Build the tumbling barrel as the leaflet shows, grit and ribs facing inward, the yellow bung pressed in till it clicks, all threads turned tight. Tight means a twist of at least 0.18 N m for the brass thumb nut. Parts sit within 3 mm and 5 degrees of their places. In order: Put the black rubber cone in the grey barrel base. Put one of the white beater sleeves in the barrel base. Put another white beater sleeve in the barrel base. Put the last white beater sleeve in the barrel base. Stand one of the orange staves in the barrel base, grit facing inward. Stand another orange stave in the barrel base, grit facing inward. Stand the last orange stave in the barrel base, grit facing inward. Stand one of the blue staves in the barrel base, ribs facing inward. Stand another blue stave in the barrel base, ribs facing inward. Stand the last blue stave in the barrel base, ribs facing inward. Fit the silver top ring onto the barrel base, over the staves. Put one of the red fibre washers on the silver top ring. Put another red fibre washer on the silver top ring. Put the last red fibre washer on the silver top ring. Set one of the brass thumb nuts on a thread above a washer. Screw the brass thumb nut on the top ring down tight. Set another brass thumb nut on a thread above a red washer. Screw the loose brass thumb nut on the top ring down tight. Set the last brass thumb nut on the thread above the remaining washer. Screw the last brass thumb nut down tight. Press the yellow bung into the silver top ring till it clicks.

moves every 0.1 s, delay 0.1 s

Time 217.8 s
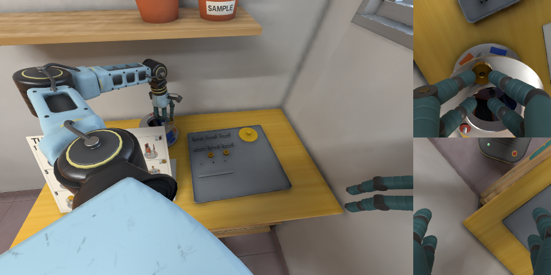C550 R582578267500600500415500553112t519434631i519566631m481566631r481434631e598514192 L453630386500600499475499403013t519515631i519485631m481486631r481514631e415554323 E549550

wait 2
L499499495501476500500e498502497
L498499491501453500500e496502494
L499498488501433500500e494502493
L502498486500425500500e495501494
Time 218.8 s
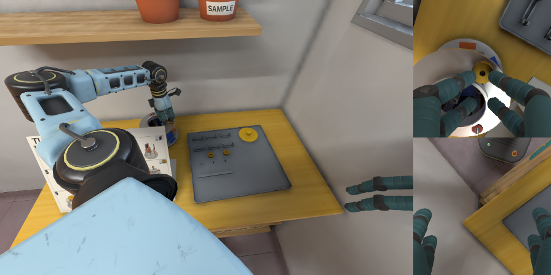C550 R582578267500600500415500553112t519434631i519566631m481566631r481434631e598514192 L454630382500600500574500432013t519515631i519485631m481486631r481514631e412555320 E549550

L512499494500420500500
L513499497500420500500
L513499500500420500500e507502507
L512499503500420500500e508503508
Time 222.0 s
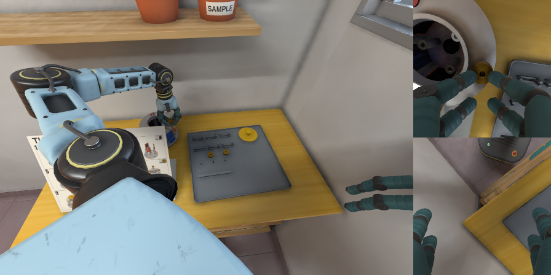C550 R582578267500600500415500553112t519434631i519566631m481566631r481434631e597514194 L457630381499600501600500510012t518514631i519486631m481486631r481514631e413554322 E549550

L487505504499581500500i500497502e498501498
L489505506499577500500i500497503e500501500
L492501505499558500500
L495498503
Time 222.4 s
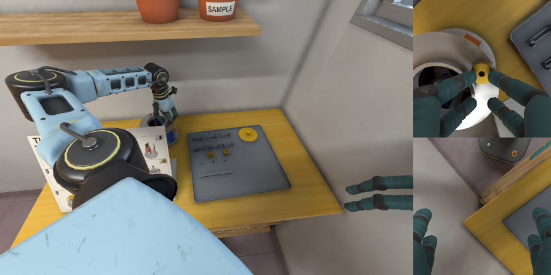C550 R582578268500600500415500553112t519434631i519566631m481566631r481434631e598514194 L454630383500600501575501434012t519514631i519486631m481486631r481514631e412555321 E549550

L498497502499517500500i500496502
Lt500501500
hold
hold
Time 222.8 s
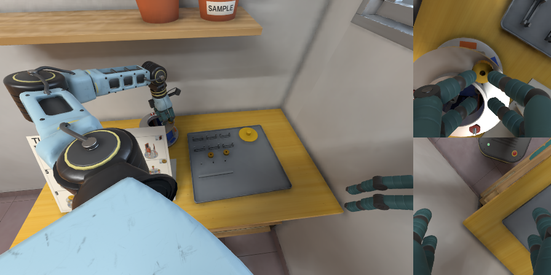C550 R582578267500600500415500553112t519434631i519566631m481566631r481434631e598514192 L453630383500600500560500420014t518514631i519484633m481486631r481514631e412555320 E549550

Li500501499
Li500502498
hold
Li500502499
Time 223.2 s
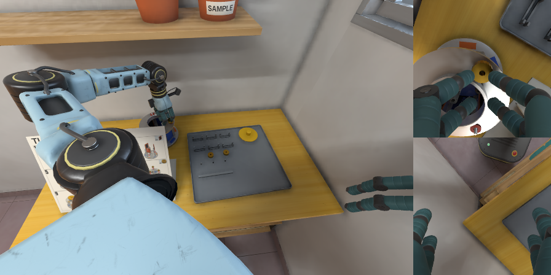C550 R582578267500600500415500553112t519434631i519566631m481566631r481434631e598514193 L453629382500600500559500419014t518515631i519484632m481486631r481514631e412555320 E549550

Lt500507500i500494499m500493500r500507500
Li500494500
Lt500505500
hold
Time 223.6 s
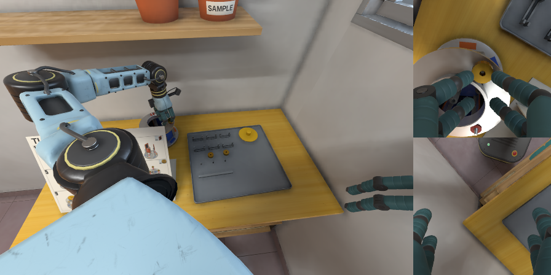C550 R582578267500600500415500553112t519434631i519566631m481566631r481434631e598514192 L453630382500600500559500419024t518520631i519480631m481481631r481520631e412555320 E549550

L501499499498500503500
L502500500494500508500
L502500501490500513500
L503501501487500517500
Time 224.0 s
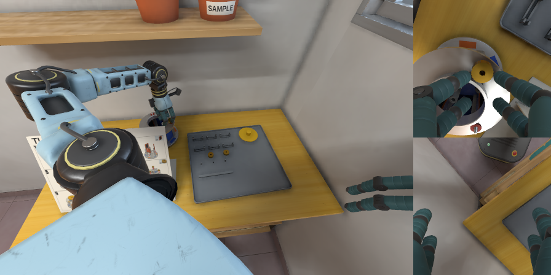C550 R582578267500600500415500553112t519434631i519566631m481566631r481434631e598514193 L453630383496600497559500419026t518521631i519479631m481479631r481521631e415555324 E549550

L503502501488500516500
L503505500492500512500
L501506499495500507500
hold
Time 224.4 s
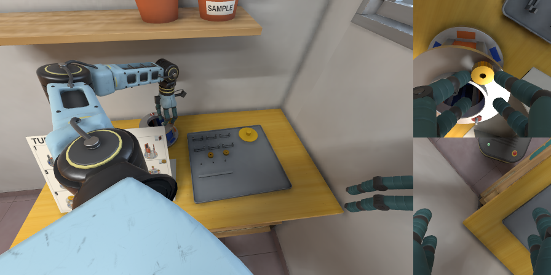C550 R582578267500600500415500553112t519434631i519566631m481566631r481434631e597514192 L454631383481597485559500419026t518521631i519479631m481479631r481521631e422555330 E549550

hold
hold
hold
Lt500495500i500505500m500505500r500494500
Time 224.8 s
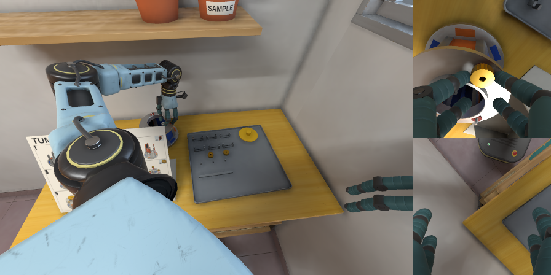C550 R582578267500600500415500553112t519434631i519566631m481566631r481434631e598514192 L454632383479596484559499419026t518521631i519479631m481479631r481521631e424556331 E549550

Lr500490500
Lt500501500i500505500m500505500r500495500
Li500500499m500505500r500495500
Li500500499m500505500r500497500
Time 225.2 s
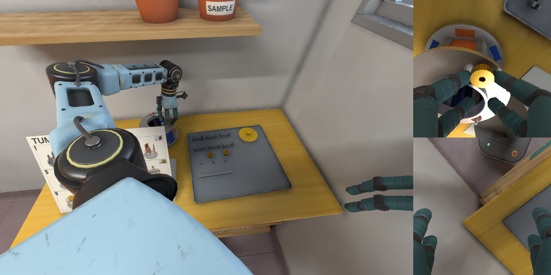C550 R582578267500600500415500553112t519434631i519566631m481566631r481434631e597514192 L454632383479597484559499419024t518521631i519481632m481484631r481514631e424556331 E549550

Lt500492498i500511496m500508497r500492497
Lt500481493i500527488m500522488r500478488
Lt500473487i500539477m500532478r500467477
L500499498501501500500m500526481r500473481
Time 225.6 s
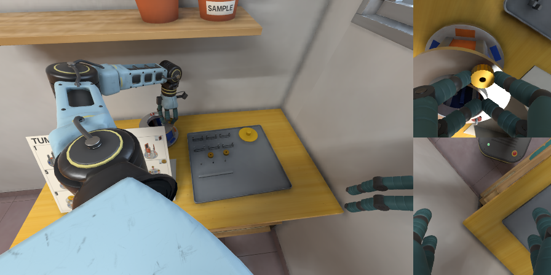C550 R582578267500600500415500553112t519434631i519566631m481566631r481434631e597514192 L454632383479596484559499419019t518518630i519483631m481494627r481505627e424556331 E549550

L499499499500508500500t500474487i500539476m500526482r500474481
L499498500500515500500i500540474m500527481r500473480
L499498501500521500500
L499498502500525500500t500476489i500537477m500524484r500475483
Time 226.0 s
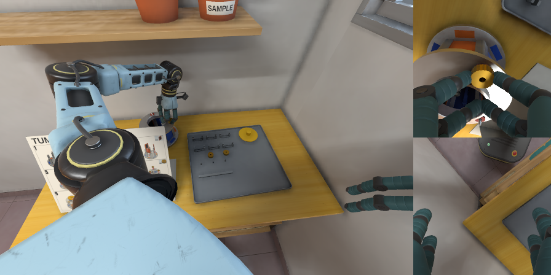C550 R582578267500600500415500553112t519434631i519566631m481566631r481434631e597514192 L453632383477596487549500413019t518518630i519483631m481495627r481504627e423556331 E549550

L499498502500526500500t500480492i500532483m500519489r500480488
L499498502500527500500t500478490i500535480m500522486r500477485
L499499502500527500500t500475488i500538476m500526482r500474482
L499499502500527499500t500474487i500540474m500527480r500473480
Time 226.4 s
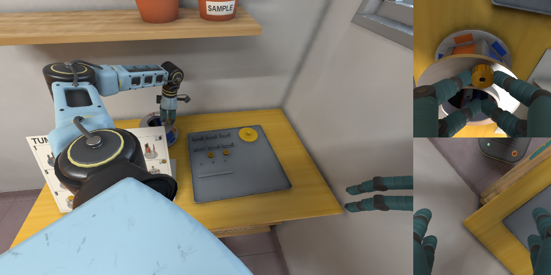C550 R582578267500600500415500553112t519434631i519566631m481566631r481434631e597514192 L453632384474596493524500403018t519518630i519483631m481494627r481504627e422555330 E549550

L499499502500526499500
L500499502500527500500t499474487
L500499502500527500500
L500499502500527500500
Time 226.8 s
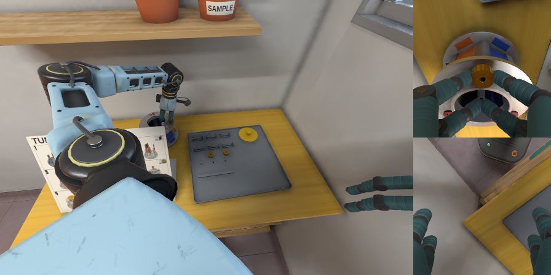C550 R582578267500600500415500553112t519434631i519566631m481566631r481434631e597514192 L453632386474597500496499400018t520518630i519483631m481494627r481504627e421555329 E549550

L500498502500527500500
L500498502500526500500
L501499501500522500500
L501499501500517500500
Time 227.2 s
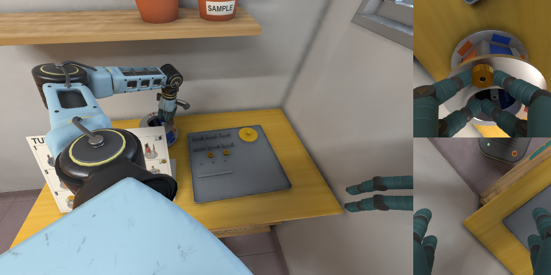C550 R582578267500600500415500553112t519434631i519566631m481566631r481434631e597514192 L453632387475597507470499405018t520518630i519483631m481494627r481504627e419555327 E549550

L501499500500513500500
L500499500500510500500
L500499500500510500500
L500499500500510499500
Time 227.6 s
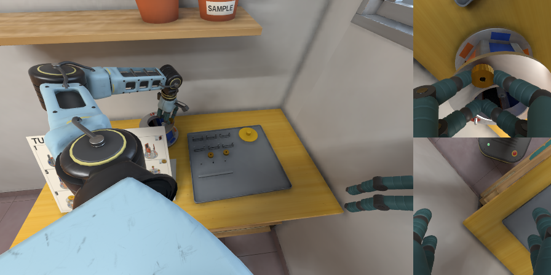C550 R582578267500600500415500553112t519434631i519566631m481566631r481434631e597514192 L453632387476596510459499409018t520518630i519483631m481494627r481504627e418554327 E549550

L500499498500498500500
L500499498
Li501540474
Li501540474
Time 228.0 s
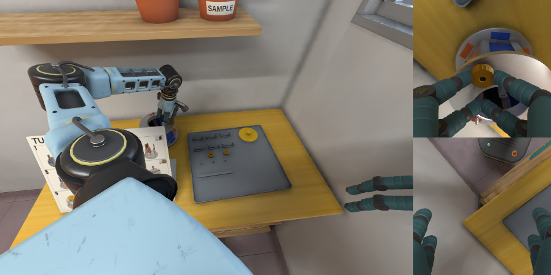C550 R582578267500600500415500553112t519434631i519566631m481566631r481434631e598514192 L453632387476596510460499408018t520518630i519483631m481494627r481504627e419554327 E549550

Li501540473
Lt499484494i501527487m500517490r500482490
Lt500497499i500505498m500503498r500497498
Lt500502500i500498500m500498500r500502500
Lt500503500i500497500m500497500r500503500
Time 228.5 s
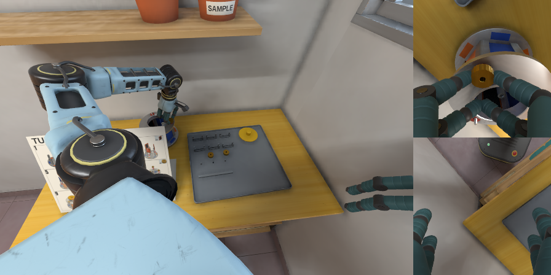C550 R582578267500600500415500553112t519434631i519566631m481566631r481434631e598514192 L453632387475596509461499408021t520519630i519482631m481493627r481505628e419554327 E549550

hold
hold
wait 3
Lm500495501r500505501
Lt500499500m500492502r500510502
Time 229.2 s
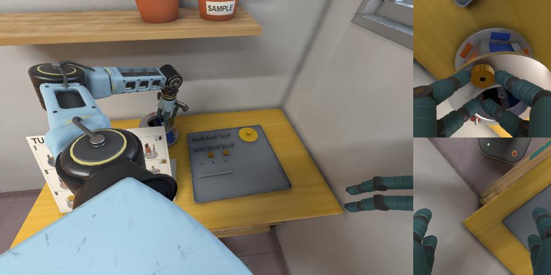C550 R582578267500600500415500553112t519434631i519566631m481566631r481434631e597514192 L453632387476596510460499408025t519521630i519480631m481490628r481508628e419554327 E549550

Lt499499501m500491503r500510503
L499498498m500493503r500508503
hold
hold
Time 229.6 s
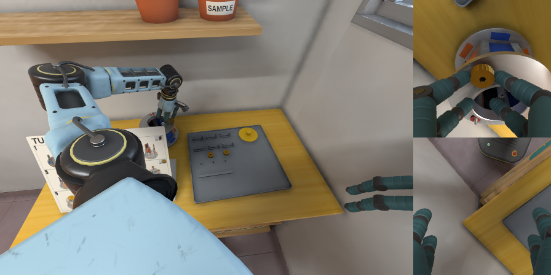C550 R582578267500600500415500553112t519434631i519566631m481566631r481434631e597514192 L453632387476596510461499408025t519520631i519479631m481481631r481519631e418554327 E549550

L500499499m500499500r500501500
hold
L500498499t500503500i500497500m500497500r500503500
L501489498501498500500m500496500r500504500
L502477497501495500500
L516475487501485499500
L532480474502473498500
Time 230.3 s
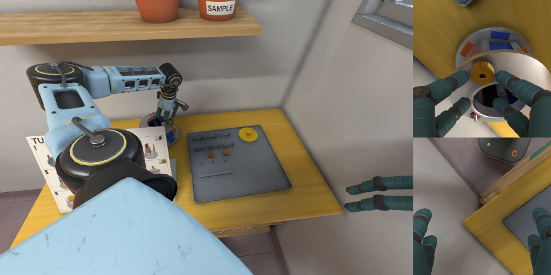C550 R582578267500600500415500553112t519434631i519566631m481566631r481434631e598514192 L454628387475596510463500407030t519523631i519477631m481477631r481523631e418554326 E549550

L547495462502462498500
L556509456503456497500
L559521454502453497500
L559528453502452496500
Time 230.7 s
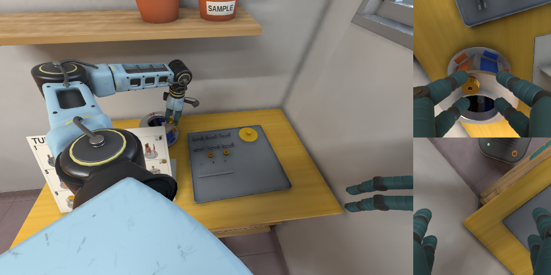C550 R582578267500600500415500553112t519434631i519566631m481566631r481434631e597514193 L467627377476597503500503400031t519523631i519476631m481477631r481523631e423555330 E549550

L558532453502452495500
L557534453502452495500
L556535454502453494500
L554534456501454494500e529510515
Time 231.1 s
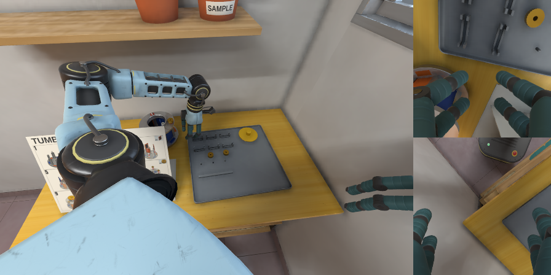C550 R582578267500600500415500553112t519434631i519566631m481566631r481434631e597514192 L485636363481598494548504412031t519523631i519476631m481477631r481523631e431558336 E549550

L546530462501460494500
L536524470500468495500
L523516480500479496500
L512509488500488497500
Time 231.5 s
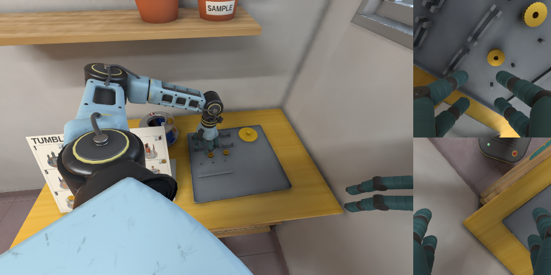C550 R582578267500600500415500553112t519434631i519566631m481566631r481434631e597514192 L499646352489599489579502439031t519523631i519476631m481477631r481523631e437561339 E549550

hold
hold
hold
L500499499
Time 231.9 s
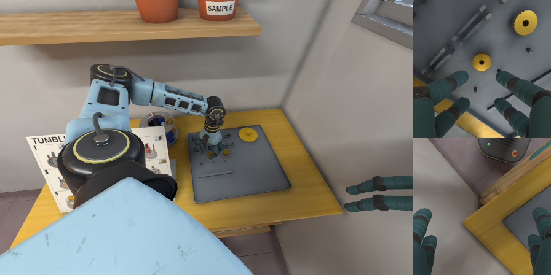C550 R582578267500600500415500553112t519434631i519566631m481566631r481434631e597514192 L501647350492599488583500444031t519523631i519476631m481477631r481523631e438561339 E549550

L500500499
L500505500
L500513501
L499518501
L499521500
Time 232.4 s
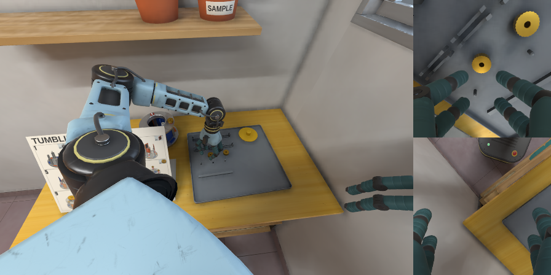C550 R582578267500600500415500553112t519434631i519566631m481566631r481434631e597514192 L501650351492599488583500444031t519523631i519476631m481477631r481523631e439562339 E549550

L500519499
L500517499
L500512499
hold
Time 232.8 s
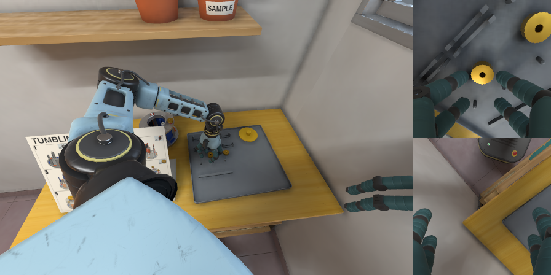C550 R582578267500600500415500553112t519434631i519566631m481566631r481434631e597514192 L501656351492599488583500444031t519523631i519476631m481477631r481523631e441564340 E549550

hold
hold
hold
Lt500496500i500504500m500503500r500497500
Lt500495500i500505500m500504500r500495500
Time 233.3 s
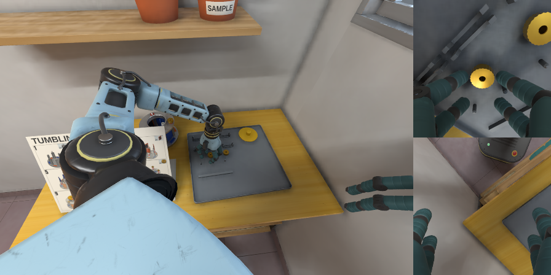C550 R582578267500600500415500553112t519434631i519566631m481566631r481434631e597514192 L501657351492599488583500444030t519523631i519477631m481477631r481523631e441564340 E549550

Lt500495500i500505500m500504500
Lt500495500i500505500m500504500r500495500
Lt500499500i500501500m500504500r500495500
Lm500504500
